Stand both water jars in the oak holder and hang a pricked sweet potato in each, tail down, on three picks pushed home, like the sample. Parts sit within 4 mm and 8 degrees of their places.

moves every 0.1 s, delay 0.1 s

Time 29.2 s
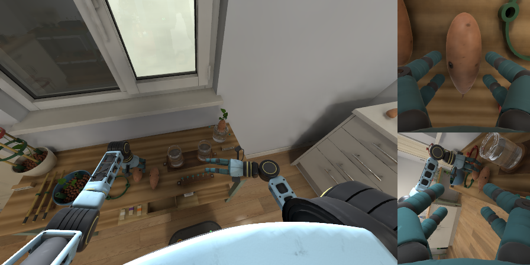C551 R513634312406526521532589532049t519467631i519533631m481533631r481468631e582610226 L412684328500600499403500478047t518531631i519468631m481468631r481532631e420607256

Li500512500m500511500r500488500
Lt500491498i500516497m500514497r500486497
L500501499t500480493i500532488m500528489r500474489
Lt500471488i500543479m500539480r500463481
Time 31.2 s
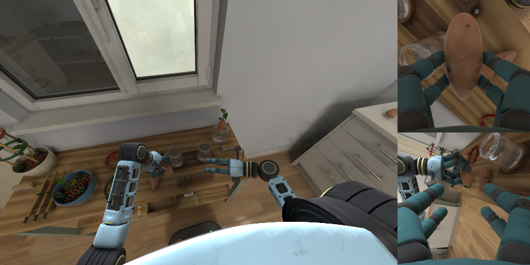C551 R513634312406526521532589532049t519467631i519533631m481533631r481468631e582610226 L460651319523595523454531417041t519528630i519471631m481475631r481524630e443620233

L562474491500475485500e540499486
L557476492500479487500e525499491
L550478493500484490500e509500496
L540483494500490493500e498500501
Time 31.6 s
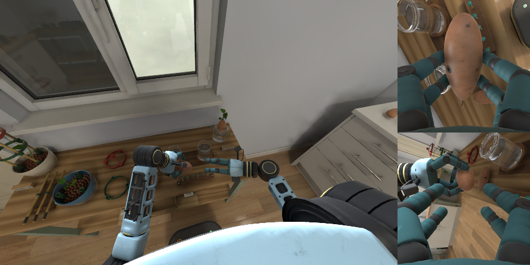C551 R513634312406526521532589532049t519467631i519533631m481533631r481468631e582610226 L479643317529591530481536409041t519528630i519471631m481475631r481524630e452620230

L530487496500494495500e494500505
L517492497e495500504
Le497501502
hold
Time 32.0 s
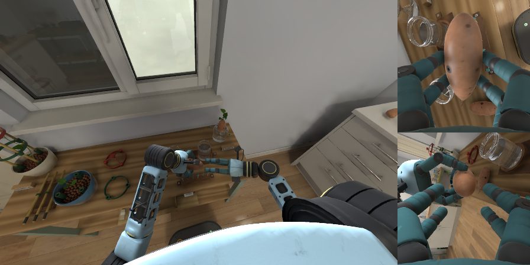C551 R513634312406526521532589532049t519467631i519533631m481533631r481468631e582610226 L489639316531589532490537408041t519528630i519471631m481475631r481524630e452620231

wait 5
L499500499t499473490i501542479m501536481r501466483
hold
hold
hold
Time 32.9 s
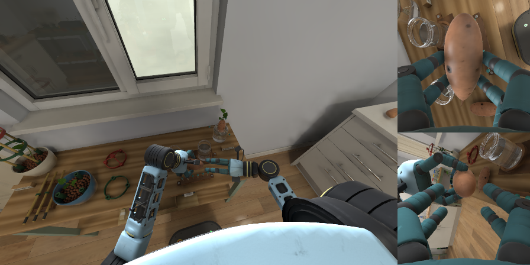C551 R513634312406526521532589532049t519467631i519533631m481533631r481468631e582610226 L489639316532589532490537408041t518528630i519471631m481475631r481524630e452620231

R493503500500499502500
R486506502500499504500
R478508504500500504500
R473508504501500503500
R471507505
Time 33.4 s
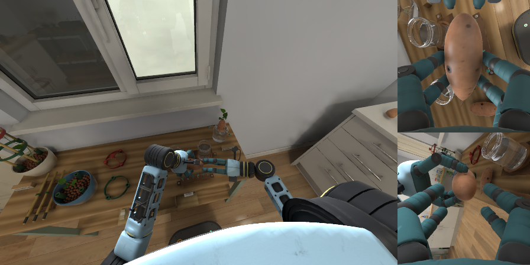C551 R508636313405522520528590532049t519467631i519533631m481533631r481468631e578613229 L489639316532589532490537408041t518528630i519471631m481475631r481524630e451620231

R471507504t500506500i500494500m500494500r500506500
R474505504t500512500i500488500m500488500r500512500
R479504503t500512500i500488500
R487502501t500513500i500488500m500488500r500512500
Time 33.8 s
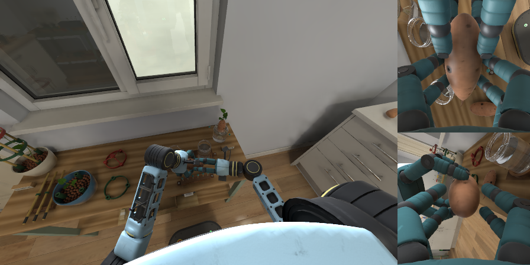C551 R498638315404521520527590533035t519475631i519526631m481526631r481474631e574616232 L489639316532589532490537408041t518528630i519471631m481475631r481524630e452620231

Rt500503500i500492500r500511500
Rt500510496i500485495m500485495r500514495
Rt500520490i500469485m500469485r500528486
R498500499t500528485i500459475m500459476r500539476
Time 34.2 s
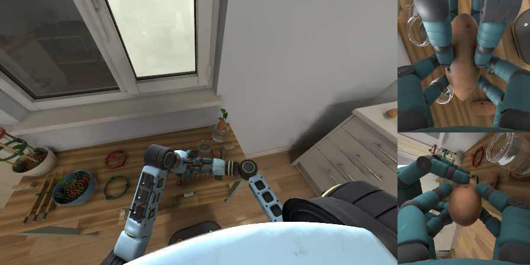C551 R496639315404522520527590533027t519479631i519522632m481523631r481479631e574616232 L488639316532589532490537408041t518528630i519471631m481475631r481524630e451620231

Ri500461476r500538477 Lt500479493i501533486m501529487r501473489
Rt499526487i500462477 Lt500493498i500512497m500510497r500491497
Lt500501500i500499500m500499500r500501500
Rt498525488m500461478 Lt500503500i500497500m500497500r500503500
Lt500505500i500495500m500496500r500505500
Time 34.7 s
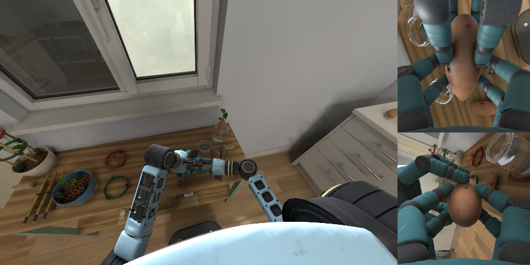C551 R496639315405522520528590533024t520481630i519521631m481522631r481480631e573616232 L489639317531589532490537407044t518530630i519469631m481473631r481526630e452620231

Lt500509501i500492500m500489500r500512501
Lt500507501i500494500m500489500r500513501
Rt499520492i500468484m500468484r500530484 Lt500503501m500493500r500508501
Rt499517493i500472487m500471487r500527487 Li500499500r500503500
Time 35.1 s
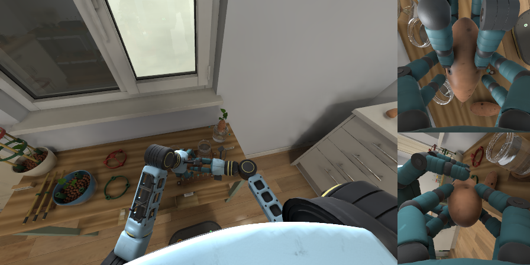C551 R496639315404522520527590533024t519480630i519521631m481522631r481480631e573616233 L489639316532589532490537408059t518538631i519463631m481463631r481538631e452620231

hold
Rt499518493
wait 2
L496490495
L492480491t500494500i500506500m500506500r500494500
L487470487499497499500t500488500i500512500m500512500r500488500
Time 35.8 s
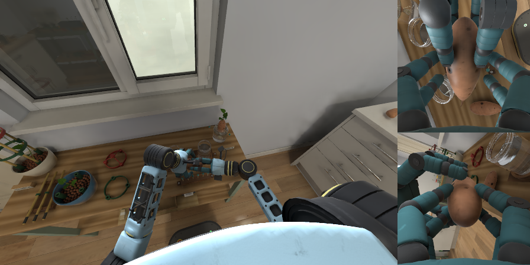C551 R496639315404522520527590533025t519480630i519521631m481522631r481480631e573616232 L488636315532589532490537408057t518536631i519463631m481463631r481537631e451620231

R501500499498501500500 L484467483498494498500t500488500i500512500m500512500r500488500
R506502500491502503500 L481475480497490497500t500487500i500512500m500512500r500488500
R513504502482504507500 L479490478496487496500t500494500i500511500m500511500r500489500
R520506503468507512500 L478514478493481494500t500494500i500506500m500505500r500495500
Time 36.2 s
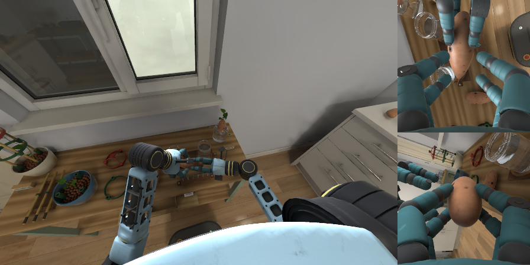C551 R498639316404521520525594524025t519480630i519521631m481522631r481480631e574616233 L482628309532589533500534406028t518521632i519477631m481477631r481523631e452620228

R525508504456509515500t499519493i500470485m500469485r500529486 L479534480490474491500i500505500m500505500r500495500
R527509504448509518500t499522491i500466482m500465482r500533483 L484553486488467489500t500493498i500508498m500507498r500492498
R527509504444509519500t499524489i500463479m500462478r500536479 L490562495487462488500t500498500i500502500m500501500r500499500e515496467
R526509504442508520500t499525488i500461477m500461476r500537477 L500564508487461488500t501500500m500500501r500499500e512496486
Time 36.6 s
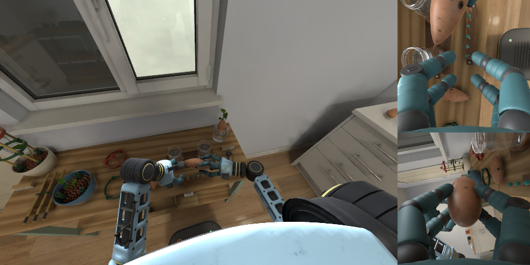C551 R507642318403513521505594466024t519480630i519521631m481522631r481480631e575616234 L476643305531589532537520409016t518516631i519484631m481483630r481516630e456620215

R526509505442506520500 L509559520488463489500m500499501e504499505
R526509505443505520500m500461477 L514547526490470491500t500501500r500501500e496502519
R527509506447503519500 L514536527493478493500i500499500e496502523
R523507504457502515500 L509525519496487496500e495501517
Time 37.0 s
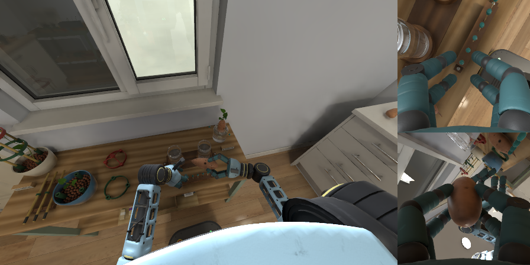C551 R515645319402505521485557419024t519480630i519521631m481522631r481480630e577616236 L479660311530590532568504427019t519518631i519483631m481482631r481518631e456620217

R519506503469501511500 L505518510499493498500e494501509
R512503501482500506500 L501511503
R505501499492500503500
Rt499523491i501464480m501464480r501534481
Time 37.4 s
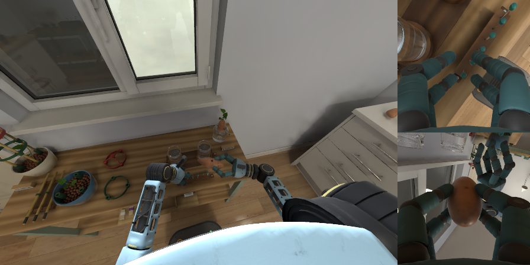C551 R521647320402500521479521405024t519480630i519521631m481522631r481480630e580615239 L481666315529590532574500433019t518518631i519482631m481482631r481518631e454620222

Rt499517494i501472486m501471486r501527487
L500499499
Rm501471486r501527487
Ri501472487m501471486r501527487
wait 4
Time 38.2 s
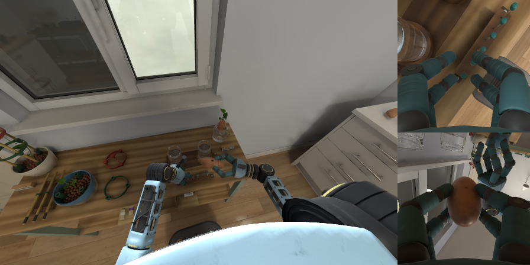C551 R521647320402500521479521405025t519480630i519521631m481522631r481480630e580615239 L481666315529590533574500433019t518518631i519482631m481482631r481518631e454620222

hold
L500505499
L500510499
L500512499
L500511500t500495500i500505500m500505500r500496500
L500508499
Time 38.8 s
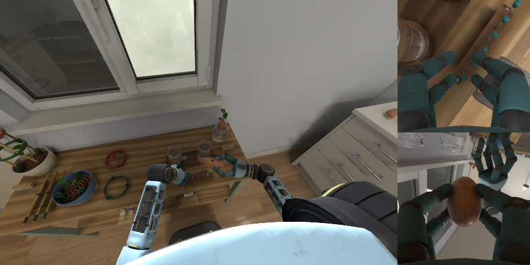C551 R521647320402500521479521405025t519480630i519521631m481522631r481480630e580615239 L481669315529590533574500433019t518518631i519482631m481482631r481518631e454620222

L499505499t500495500i500505500m500505500r500496500
Lt500495500i500505500m500505500r500496500
Lt500495500i500505500m500505500r500496500
L500500499t500495500i500505500m500505500r500496500
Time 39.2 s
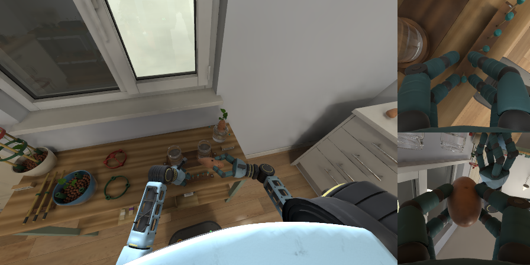C551 R521647320402500521479521405025t519480630i519521631m481522631r481480630e580615239 L481671315529590533574500433007t518511631i519488631m481488631r481514631e454620222

Lt500495500i500505500m500501500r500501500
Lt500496500i500505500r500501500
R499499499 Lt500498499i500504498m500506498r500495498
Lt500496497i500508495m500511495r500489496e481503503
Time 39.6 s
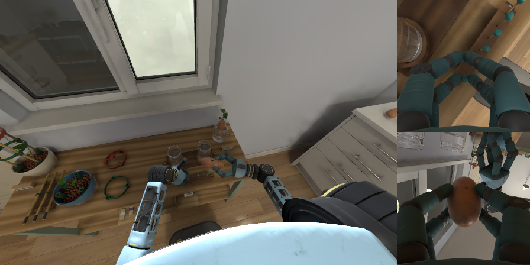C551 R521647320402500521479521405025t519480630i519521631m481522631r481480630e580615239 L481671316529590533574500433000t518506631i519492632m481489632r481514631e454620222

L500499499t500498498i500504497m500507497r500493498e458504509
L499499499e441502516
L498499499500500499500i500503499e436496522
Le437490526
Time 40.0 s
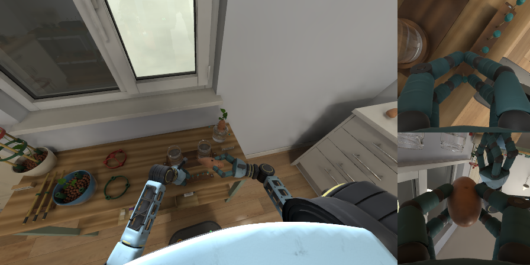C551 R521647320402500521479521405025t519480630i519521631m481522631r481480630e580615239 L481671316529590533574501433000t518506630i519493630m481491631r481513631e438621226

Le441485530
L499500498e446480533
Le451475536
L499499498e458473536
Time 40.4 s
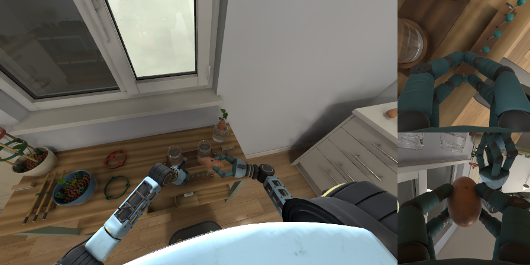C551 R521647320402500521479521405025t519480630i519521631m481522631r481480630e580615239 L482671316529590533574501433000t518506630i519493630m481491631r481513631e419615237

L498491498e470478527
L498480498e481485515
L499469498e488490508
L500461497
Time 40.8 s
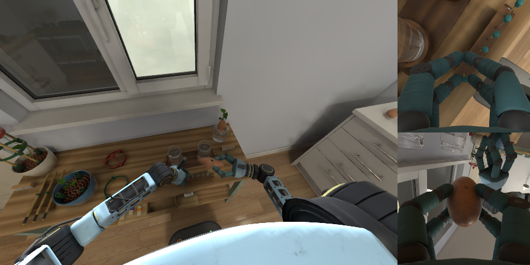C551 R521647320402500521479521405025t519480630i519521631m481522631r481480630e580615239 L481668315529590533574500433000t518506630i519493630m481491631r481513631e412609243

L502451497499500500500
R499499499 L505441496
R493499498503499499500t499517495i501472487m501470486r501528487 L512432495
R487499498505498499500 L520428494498500500500e509490528
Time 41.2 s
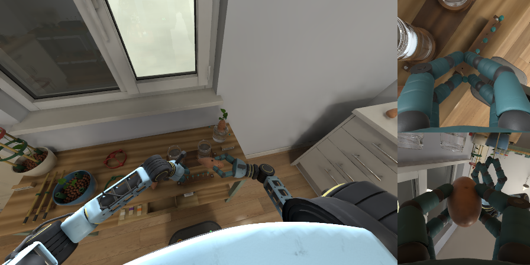C551 R521647320402500521479521405025t519480630i519521631m481522631r481480630e580615239 L482653315529590532574500433000t518506630i519493630m481491631r481513631e409607246

R483499497507497499500 L530428497e520489539
R484499498507497499500 L538432502e529484548
R489500498 L546439511e541481552
R495499499t499517494i501472487m501471486r501528487 L550449517499500501500
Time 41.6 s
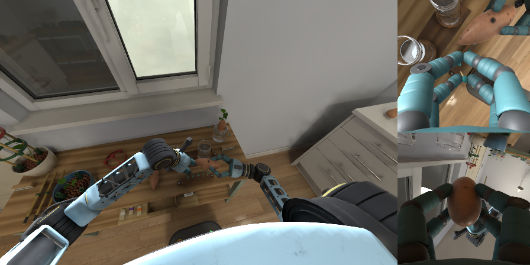C551 R516647320402500519482528406025t519480631i519521631m481522631r481480630e579616240 L491628314529590531574499433000t518506630i519493630m481491631r481513631e414603257

Ri501472487m501471486r501528487 L549466520
Ri501472487m501471486r501528487 L543483518
Ri501472487m501471486r501528487 L530500512
R499499498i501472487m501471486r501528487 L516510506
